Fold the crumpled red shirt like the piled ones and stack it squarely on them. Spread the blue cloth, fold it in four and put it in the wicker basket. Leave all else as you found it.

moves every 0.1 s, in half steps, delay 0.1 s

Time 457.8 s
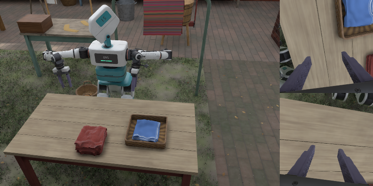C537 R339787656513598488598485485060e288747720 L478778634487596477486475404080e548734687

hold
hold
hold
hold
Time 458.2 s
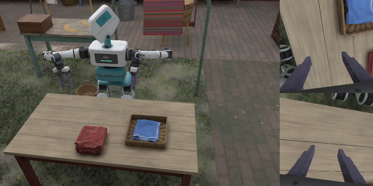C537 R339787656513598488598485486060e288747720 L477777635487596477486475404080e548734687

hold
hold
hold
hold
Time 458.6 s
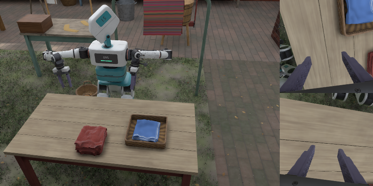C537 R339787656513598488598485485060e288747720 L477777635487596477486475404080e548734687

hold
hold
hold
hold
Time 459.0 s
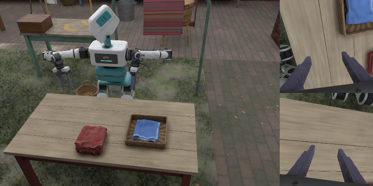C537 R339787656513598488598485485060e288747720 L477777635487596477486475404080e548734687

done
